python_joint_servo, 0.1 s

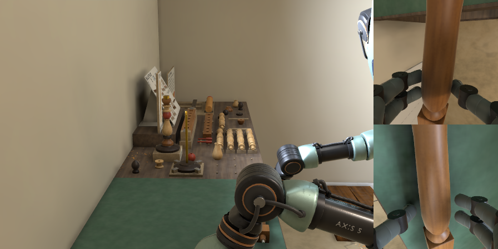R joints -22 7 102 -17 -63 15, 358 -354 29, 31 -35 -89, 94 -4 34, 47, tips 0 -33 145, 12 31 146, -12 31 146. L joints 6 30 102 26 -82 1, 540 391 210, 42 4 -91, -91 9 -41, 30, tips 0 25 145, 12 -22 146, -12 -23 146. Torso joints 822. Base. Camera 502 965 681, 7 -96 -26, -100 -7 -1
right.servo_j([-0.379, 0.123, 1.773, -0.294, -1.102, 0.260])
right.gripper.move(0.047)
right.move_thumb(0.000, -0.033, 0.145)
right.move_index(0.012, 0.031, 0.146)
right.move_middle(-0.012, 0.031, 0.146)
left.servo_j([0.113, 0.527, 1.779, 0.460, -1.436, 0.018])
left.gripper.move(0.030)
left.move_thumb(0.000, 0.025, 0.145)
left.move_index(0.012, -0.022, 0.146)
left.move_middle(-0.012, -0.023, 0.146)
torso.move(0.822)
base.move(0.000, 0.000, 0.000)

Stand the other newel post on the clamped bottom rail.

right.servo_j([-0.376, 0.126, 1.764, -0.292, -1.096, 0.262])
right.gripper.move(0.038)
right.move_thumb(0.000, -0.028, 0.145)
right.move_index(0.012, 0.026, 0.146)
right.move_middle(-0.012, 0.026, 0.146)
left.servo_j([0.113, 0.528, 1.781, 0.460, -1.438, 0.020])
left.gripper.move(0.016)
left.move_thumb(0.000, 0.001, 0.136)
left.move_index(0.012, -0.003, 0.139)
left.move_middle(-0.012, -0.005, 0.140)
